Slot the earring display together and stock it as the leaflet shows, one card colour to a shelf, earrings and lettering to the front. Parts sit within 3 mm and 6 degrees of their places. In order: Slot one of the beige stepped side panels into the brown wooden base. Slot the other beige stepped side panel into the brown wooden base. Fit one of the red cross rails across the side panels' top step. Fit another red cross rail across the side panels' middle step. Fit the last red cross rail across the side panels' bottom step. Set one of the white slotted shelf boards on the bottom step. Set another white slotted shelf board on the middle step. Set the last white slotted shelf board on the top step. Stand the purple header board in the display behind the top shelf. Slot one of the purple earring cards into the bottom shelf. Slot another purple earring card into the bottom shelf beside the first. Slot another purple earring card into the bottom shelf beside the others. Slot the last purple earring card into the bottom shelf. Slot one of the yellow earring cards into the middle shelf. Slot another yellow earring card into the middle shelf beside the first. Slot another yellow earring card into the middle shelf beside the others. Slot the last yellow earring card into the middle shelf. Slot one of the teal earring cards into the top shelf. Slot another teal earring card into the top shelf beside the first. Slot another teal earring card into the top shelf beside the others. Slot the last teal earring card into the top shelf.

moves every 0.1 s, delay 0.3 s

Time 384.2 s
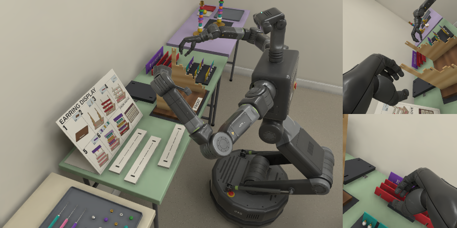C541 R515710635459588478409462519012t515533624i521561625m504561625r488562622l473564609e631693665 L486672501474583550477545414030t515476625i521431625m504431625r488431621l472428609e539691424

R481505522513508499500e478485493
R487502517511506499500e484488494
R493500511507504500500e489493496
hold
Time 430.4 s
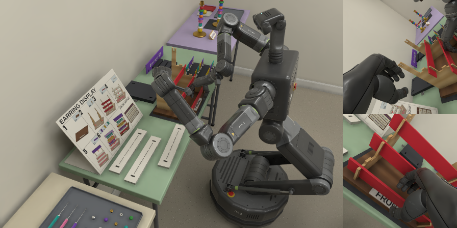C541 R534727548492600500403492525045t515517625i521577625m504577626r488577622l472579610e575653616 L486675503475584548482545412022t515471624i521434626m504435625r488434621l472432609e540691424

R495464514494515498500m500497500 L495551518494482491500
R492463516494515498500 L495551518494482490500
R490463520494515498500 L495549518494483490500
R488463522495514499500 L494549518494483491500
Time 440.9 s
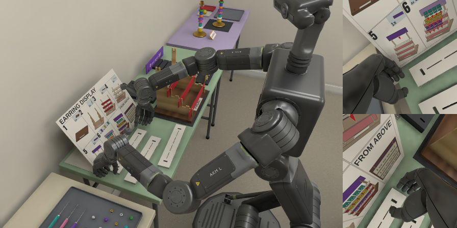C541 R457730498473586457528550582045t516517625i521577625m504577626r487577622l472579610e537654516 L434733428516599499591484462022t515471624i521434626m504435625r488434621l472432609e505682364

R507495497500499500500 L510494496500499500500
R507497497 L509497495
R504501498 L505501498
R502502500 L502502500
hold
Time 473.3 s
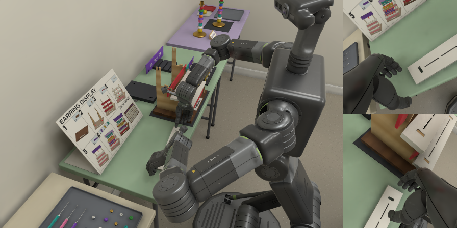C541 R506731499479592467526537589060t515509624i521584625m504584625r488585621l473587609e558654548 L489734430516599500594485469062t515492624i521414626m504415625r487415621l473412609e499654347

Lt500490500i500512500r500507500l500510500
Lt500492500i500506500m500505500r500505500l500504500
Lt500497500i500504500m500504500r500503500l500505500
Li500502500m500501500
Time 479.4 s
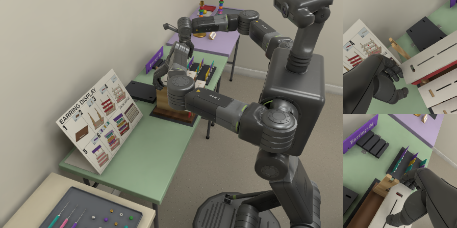C541 R510691585482597481534524591080t515499624i521594625m504594625r487593621l473596607e589632568 L491694526516599498592484465022t515472625i521434625m504434625r487434621l473432609e505640438

Rr500498500
R496499491 L507497505502502499500
R494502491498497500500r500498500 L508499504501501498500
R492504491497496500500 L508501503501500498500
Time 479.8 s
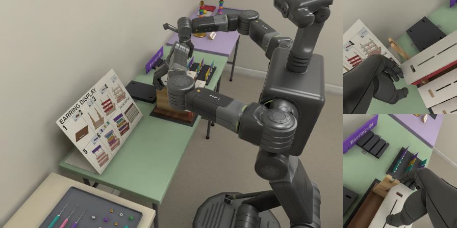C541 R510691586482597481535524591080t515499624i521594625m504594625r487594622l473596607e589632568 L491694526516599498592484465022t515472625i521435626m504434625r487434621l473432609e505640438

R492503491497496500500r500499500 Li503500500
R494500490m500488499
hold
hold
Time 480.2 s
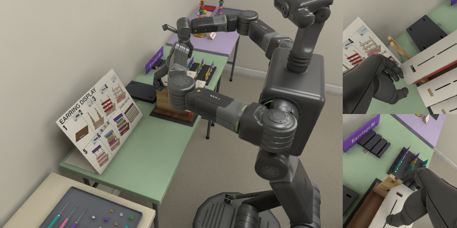C541 R509692586483597480533525591080t515499624i521594625m504594625r488594622l473596607e588632568 L491695526517598497593483467022t515472625i521435626m504434625r487434621l473432609e506640438

R497501490 L507500505
R497504490499500501500 L506503505
R497507490r500499500 L506505505i503499500
R496507490 L506505504
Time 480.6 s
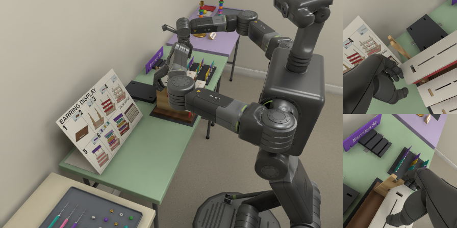C541 R509692586484597480532525591081t515499624i521595625m504594625r488594622l473596607e588632567 L491695525517598497593483467022t515472625i521435625m504434625r487434621l473432609e506640438

R496507489 L507506503
R496507489 L506507503
Li503498500
hold
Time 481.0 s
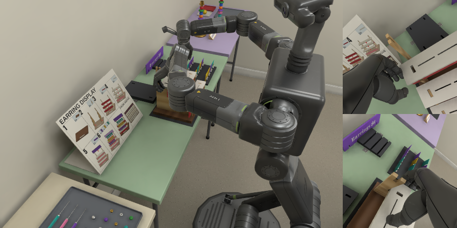C541 R509695586483597481533524591081t515499624i521595625m504595625r488595622l473596607e588633567 L491697526517599498593483467021t515472625i521436625m504434625r487434621l473432609e506641438

Li502498501
R496500489
Li502498501
Ri499485501 L506499503
R496501489
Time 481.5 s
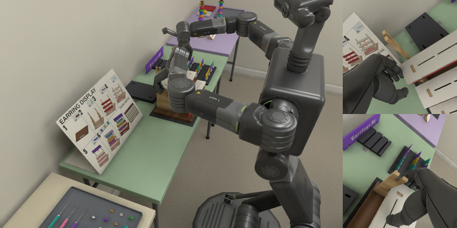C541 R509696586483597481533524591081t515499624i521595625m504595625r488595622l473596607e587634567 L491699526517598498593483467022t515472625i521435625m504434625r487434621l473432609e506643438

R495501488 L505499502
Ri499484501 L505500502
hold
Rm500486500
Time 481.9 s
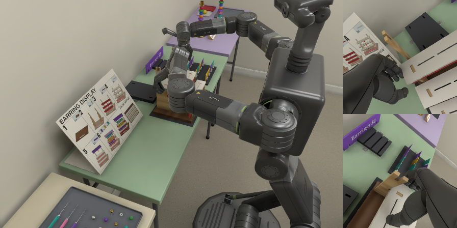C541 R509696585483597481533524591081t515499624i521595625m504595625r488595622l473596607e587634567 L491699525517598498593483467022t515472625i521435625m504434625r487434621l473432609e506643438

Rr500498500 Li502498501
R496501488
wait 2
L505500502
R495502489i500483501
R495503488i500483500 L505500502i502497500
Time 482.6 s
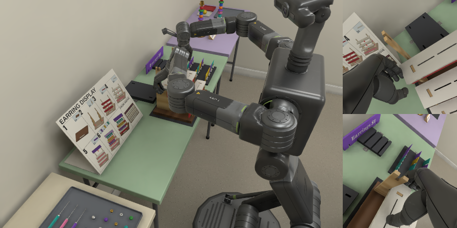C541 R509696585483597481533524591081t515499624i521595625m504595625r487595621l473596607e587634567 L491699525517599498593483467022t515472625i521435626m504434625r487434621l473432609e505643437

hold
hold
L505500503i503497501
Ri499484501
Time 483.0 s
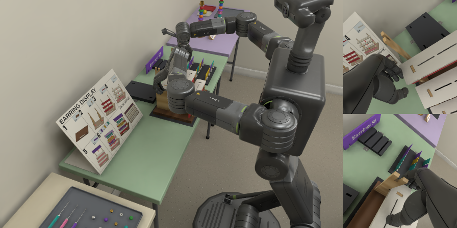C541 R509697585483597481533523591080t515499624i521594625m504594625r487595621l473596607e587634567 L491699525517599498593483467022t515472625i521435625m504434625r487434621l473432609e505643437

hold
Rr500499500
hold
Rm500487500 L506500504
R497502490 L506500505
R497502491i500484502
L507500506
hold
Li503496502
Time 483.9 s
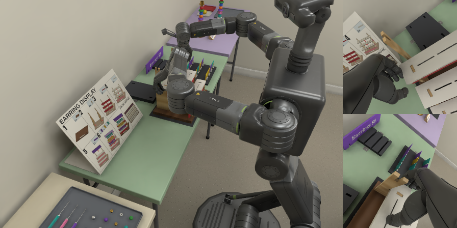C541 R509697585484597481533523591080t515499624i521594625m504594625r487595621l473596607e587634567 L491699525517599498593483467022t515472625i521435625m504434625r487434621l473432609e505643437

Rr500499501
hold
Li503495501
R497502492 L507500506
R497502493r501500500 L508500507
R498502494i499484501 L508500508
Ri499485500 L508500508
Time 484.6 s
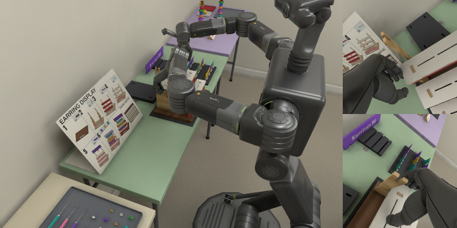C541 R509697585483597481533523591080t515499624i521594626m504594625r487595622l473596607e587634567 L491699525517599498593483467022t515472625i521436626m504434625r487434621l473432609e505643437

R497502492m500488500r499500500
Ri500485500m500489500 Li504495500
hold
hold
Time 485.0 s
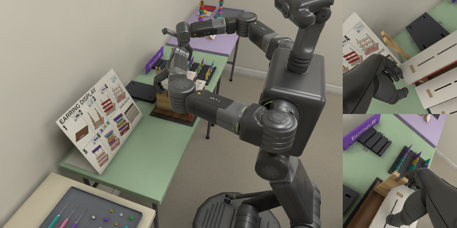C541 R509697585483597481533524591079t515499624i521593626m504593625r488595622l473596607e587634567 L491699525517599498593483467022t515472625i521435626m504434625r487434621l473432609e506643438

Ri500486501
R498501494t500508500i500495500m500497500r500496499l500495502 L506499503t500502500i504492501m500498500r500498500l500498500
R500500500t500513500i500499500m500499500r500490499l500490502 L503497498
R502498505t500514500i500499500m500499500r501500500l500489502 L501496493
R504496509t500513500m500499500r500503500l500489500 L498495490i503494501e491494488
R506488508499498501500t500511500m500501500l500488500 L497494490i502496501e493495492
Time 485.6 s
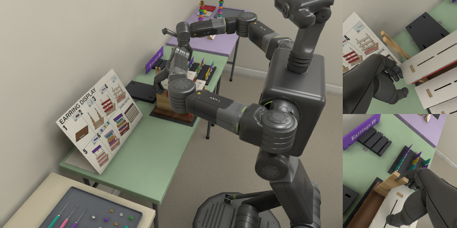C541 R509697585484597481533524591078t515500624i521594625m504594625r487594622l473594607e587634567 L491699525517599498593483467023t515472625i521434625m504434625r487433621l473432609e506643438

R507477504500496501500t500510500r500502500l500488500 L498493493i499500501e496495494
R509474500501491501500t500508500l500489500 L501493496i497505500
R512482499502485500500t500508500l500495500 L501492497i497506499
R515495500502481500500t500500499i500496501m500498500l500517500 L500490498
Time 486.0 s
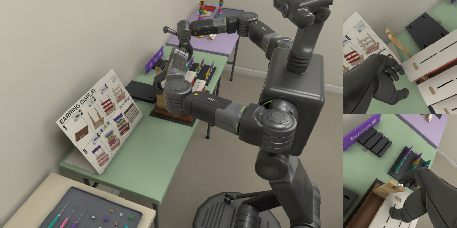C541 R510696589483596478531526591061t515517624i521593625m504593625r487594621l473579609e589634568 L490698523517598499592483465029t515473625i525427626m504432625r487432621l473430609e503642434

R515503501501479500500t501512497i500487501m500493500r500498500 L500488499
R515508501501479500500t499500500i500495500m500495500r500495500l500499499 L499487499
R515510500502479500500t499498501i500493499m500492500r500490500l500491499 L499486499
R516511499502479500500t499496502i500492499m500489500r500488500l500491499 L499487500500501501500
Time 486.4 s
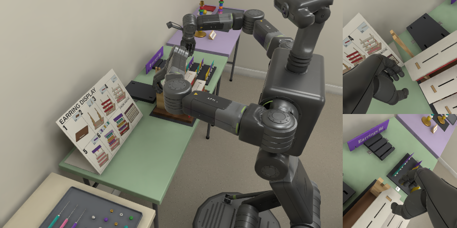C541 R514689589487596478514524596052t516526624i521592625m504593625r488595622l472574610e597632570 L491695522518598498592483465026t515474625i522432625m504432625r487432621l473430609e502640434

R516511499502479500500i500489500m500488500r500488500l500496500 L500491503
R516511500502480501500i500488500m500488500r500488500l500495500 L503495506501501501500
R515511500502480501500t500502500i500489500m500488500r500488500l500495500 L506497509501501500500
R515511499502480500500t501507498i500496499m500498499l500499500 L508499509
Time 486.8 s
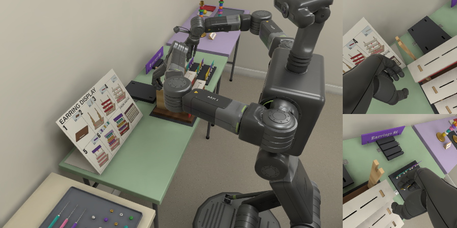C541 R519693590493597476489523597042t515527624i521583625m504586625r488587622l472575609e606633571 L490691522518598498592483465026t515474625i522432625m504432625r487432621l473430609e502638434

R515510498502479500500t502525492i500490497m500495498r500493500l500499500 L509502509500501500500
R517509497501479500500t500499500i500498500m500496500r500497500l500498500 L506504506
R517508495501479500500t500505499i500495500m500496500r500497500 L505505504
R518506492502479501500t499487504i500504502m500501501 L502505501
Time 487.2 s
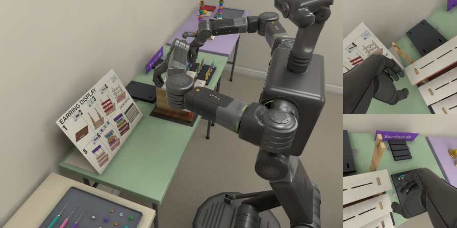C541 R526698590500598478459520589025t515529624i521568625m504570625r488571622l472570609e616635571 L492689526517599499592484463026t515474625i522432625m504432625r487432621l473430609e504638437

R518505490502479501500t500497501i500501500m500499500 L502505499
R519504487502480500500t500492502i500502501 L501503499
R519504485502480500500m500498500 L501502499
R520506483502480500500 L501502499
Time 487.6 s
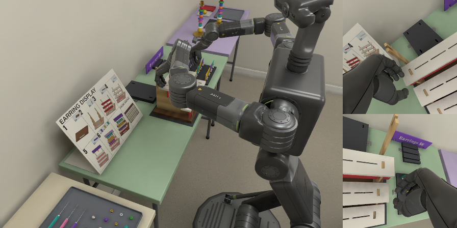C541 R533702589505598481435518574014t515536623i521564625m504567625r488567622l472568609e624636570 L493692528517599498591484463026t515474625i522432625m504432625r487432621l473430609e506639439

R521512483501479500500
R518520484501482500500 L501501498
R513528488501487500500
R508527492500492500500 L500500499
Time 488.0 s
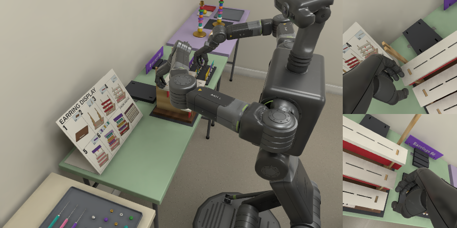C541 R541704584510599486417516554022t515529625i521566626m504566625r488566622l472568609e633636568 L494693528517599498591484463026t515474625i522432625m504432625r487432621l473430609e507640439

R504518496 L500500499
R501508498
hold
R500499499
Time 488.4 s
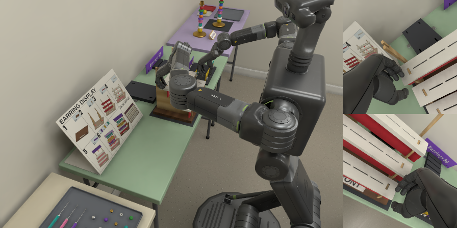C541 R547714580513599489408516537022t515528625i521566626m504566625r488566622l472568609e636637567 L494694528517599499591484463026t515474625i522432625m504432625r487432621l473430609e507640439

hold
hold
hold
hold
R500498498 L501498498
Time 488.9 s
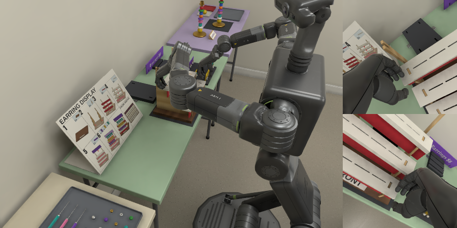C541 R547717580513599489408516536022t515528625i521566626m504566625r488566622l472568609e636637567 L494694528517599499591484463026t515474625i522432625m504432625r487432621l473430609e507640439

hold
hold
R500498498 L500499498
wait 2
R500503498 L501502498
R500507498501500500500 L501505498501500501500
R501508498 L501506498
R501507499 L500504498
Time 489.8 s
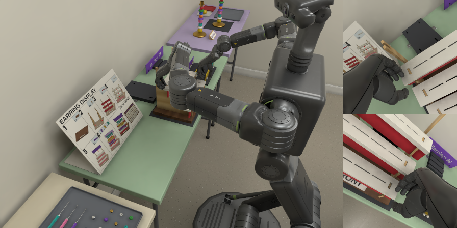C541 R546717579512599489408516536022t515528625i521566626m504566625r488566622l472568609e636637567 L494694528517599499591484463026t515474625i522432625m504432625r487432621l473430609e506640439

R501506499 L500502498
R501505499 Li499500500
R500503499
hold
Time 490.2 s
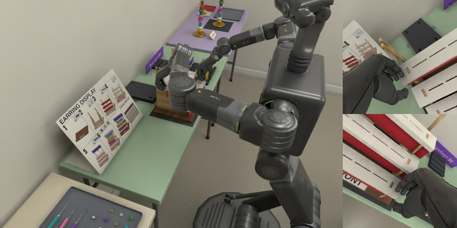C541 R546720579513599490408516536022t515528625i521566626m504566625r488566622l472568609e635637568 L494696528516599500592485463026t515474625i522433625m504432625r487432621l473430609e506641439

Ri500501500 Li500499501
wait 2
R501494498t500498500i500504500m500502500r500502500l500502500 L500496498t500502500i500496501m500498500r500498500l500498500
R501488498i500505500 L500490497i500495500
R500480499i500503500 L497481489501502500500l500498500e491488491
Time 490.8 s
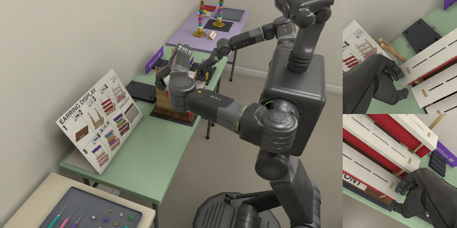C541 R546721579512599490408515536022t515528625i521564625m504566625r488566622l472568609e634638568 L494696528515599500592486463025t515474625i521434625m504432625r487432621l473430609e506641439

R499475498i500500501 L494475478503505501500i500500499
R494468496i500499500 L490473462506507503500i500501500
R488462493 L487474449508509504500
R480463491500499501500 L485476443508510504500e468492431
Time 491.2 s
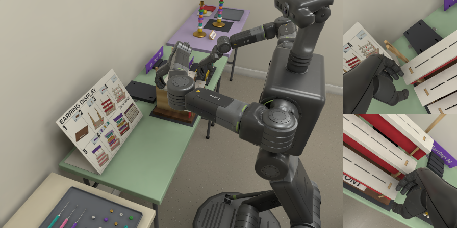C541 R546718579512599489408515536026t515527625i521569625m504567625r488568622l472570609e636637567 L493693527516599500591485462030t515475625i521429626m504431625r487430621l472429609e505640437

R474467489e483496505 L484477443508511504500e474493430
R469473488501500501500 L485477444508511504500e482495428
R465476488501500502500 L484475444508511505500e489498428
R463482487501500502500 L485477443508511505500e495500427
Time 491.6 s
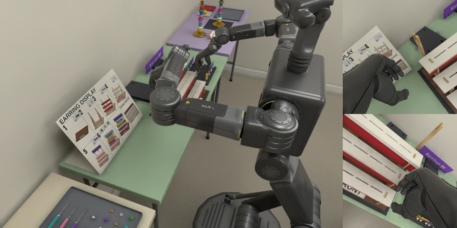C541 R541703577512599490408515536026t515526625i521567625m504568625r488568622l472570609e635636568 L487682507510599509586495449030t515475625i521430626m504431625r487430621l472428609e492636415

R461482488501500503500e467496505 L485476443508511504500e502498427
R461484489502499503500 L485477443508511504500e508500426
R460482490503499504500e467492502 L484474444509511504500e515498428
R460487492503499505500 L484478443508511504500e521500430
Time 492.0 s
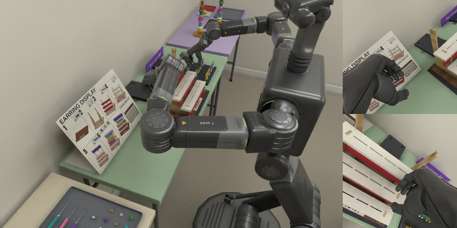C541 R526695573509599491407512536026t515526625i521567625m504568625r488568622l472570609e625634570 L481673486505598519577508437030t515475625i521430626m504431625r487430621l472428609e487634386

R459485494503499506500 L484475443509511505500
R460489496503499506500 L484478443508511505500
R460490497504499507500 L484478444508511504500
R459490499504499508500 L484477444508511504500
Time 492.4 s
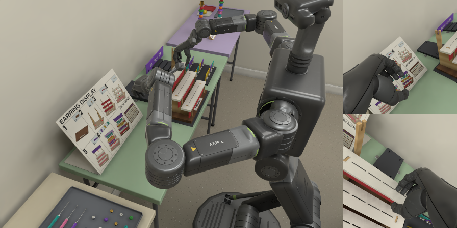C541 R510689570504600494406506535026t515526625i521567625m504568625r488568622l472570609e611633571 L474663464503596529566520428030t515475625i521430626m504431625r487430621l472428609e492634357

R459492501505499509500 L484477444509511505500
R459493503505499509500 L484476444509511505500
R459495504505499510500 L484477444508511505500
R459497506506499510500 L485477444508511505500
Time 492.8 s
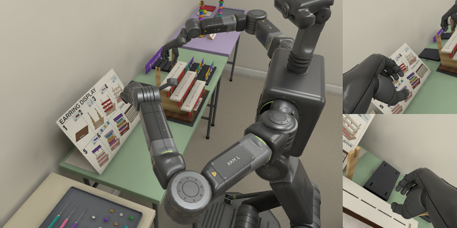C541 R493685569495600499406496534026t515526625i521567625m504568625r488568622l472570609e599632570 L468655443503592539553532422030t515475625i521430626m504431625r487430621l472428609e505635335

R462500507506499510500 L486478446508511505500
R473507505504499508500 L488484454507510504500
R485512503502499505500 L491491465506508503500
R495510502 L496497481
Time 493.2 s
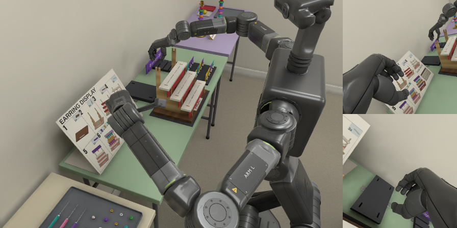C541 R476684571483598506407482531026t515526625i521567625m504568625r488568622l472570609e587634567 L461646421502587550539545420030t515475625i521430626m504431625r487430621l472428609e517636323

R500504502501500501500 L500498494501502501500
hold
L502499501
hold
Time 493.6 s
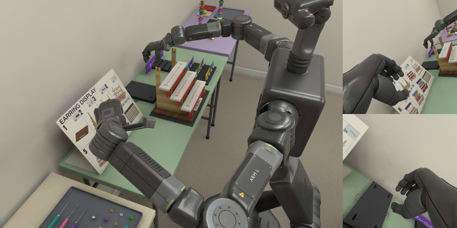C541 R469687572477597508408476529026t515526625i521567625m504568625r488568622l472570609e582637565 L457643409504583555531552420030t515475625i521430626m504431625r487430621l472428609e521637319

hold
hold
R502499501 L502500501
hold
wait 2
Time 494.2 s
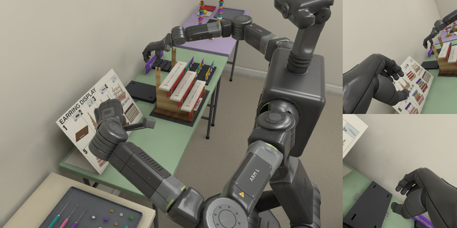C541 R470688572477597509408475530026t515526625i521567625m504568625r488568622l472570609e582637565 L458643409504583555530551420030t515475625i521430626m504431625r487430621l472428609e521637320

L501499501
B500495500
B501487500
B503477500
B504468500
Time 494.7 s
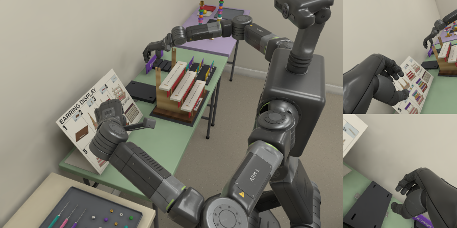C541 R470688573477597509408475530026t515526625i521567625m504568625r488568622l472570609e582637565 L458643409504583555530551420030t515475625i521430626m504431625r487430621l472428609e521637320

B505459500
B505452500
L502498501 B506447499
B506442499
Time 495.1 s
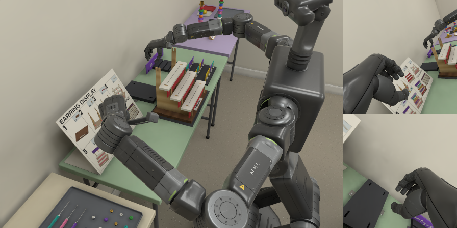C541 R472687581477597509408475529026t515526625i521567625m504568625r488568622l472570609e585637574 L460643417504583555530552420030t515475625i521430626m504431625r487430621l472428609e523637328

B507438500
B507435500
B507434500
B507434500
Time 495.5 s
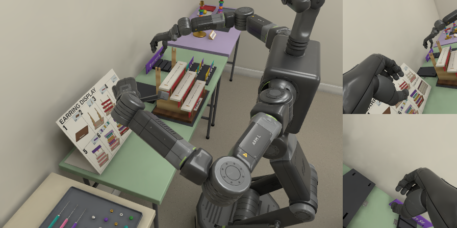C541 R478688600477597509408475530026t515526625i521567625m504568625r488568622l472570609e591637596 L466643437504583555530551420030t515475625i521430626m504431625r487430621l472428609e529637350

B507437500
B507440499
B506445500
B506451500
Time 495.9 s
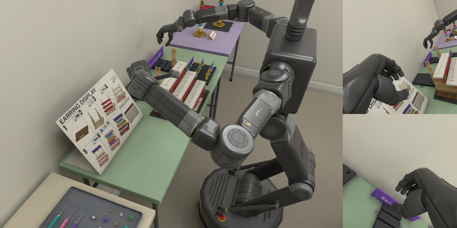C541 R487688631477597509408475530026t515526625i521567625m504568625r488568622l472570609e599637623 L475643467504583555530551420030t515475625i521430626m504431625r487430621l472428609e538637377

B505458500
B504466500
B503475500
B502484500
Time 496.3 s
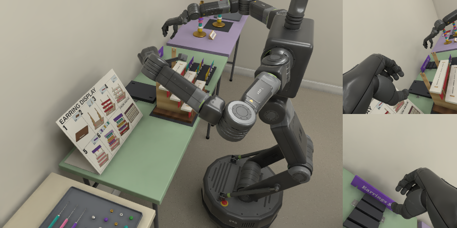C541 R494688655477597509408475530026t515526625i521567625m504568625r488568622l472570609e606637647 L482643491504584555530551420030t515475625i521430626m504431625r487430621l472428609e544637401

B501493500
hold
hold
hold
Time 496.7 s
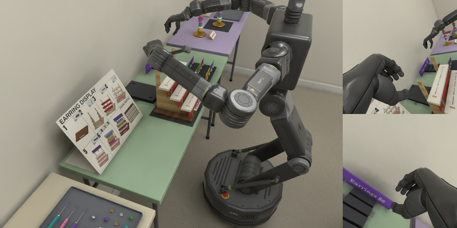C541 R497688666477597508408475530026t515526625i521567625m504568625r488568622l472570609e609637658 L485643503504584555530551420030t515475625i521430626m504431625r487430621l472428609e548637412

hold
hold
hold
hold
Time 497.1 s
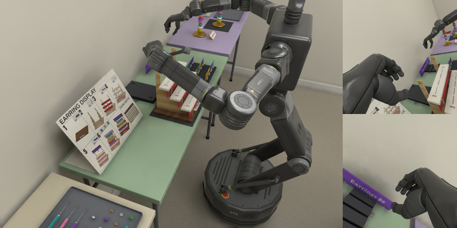C541 R497687665477597509408475530026t515526625i521567625m504568625r488568622l472570609e609637658 L485643502504583555530552420030t515475625i521430626m504431625r487430621l472428609e548637412

hold
hold
R501503500e500506500 L501502500e499507501
R501509500e500516500 L501509501e498517501
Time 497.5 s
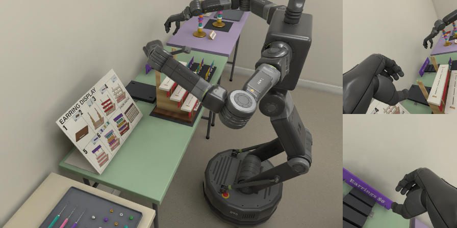C541 R497688666477597509408475530026t515526625i521567625m504568625r488568622l472570609e609637658 L485643502504583555530551420030t515475625i521430626m504431625r487430621l472428609e548637412

R501518501e500526501 L501518501e497527502
R501524501e500532501 L501524500e497533502
R501528500e500533501 L501527500e498533501
R501525500500500500500e500530502 L501525500e498530501
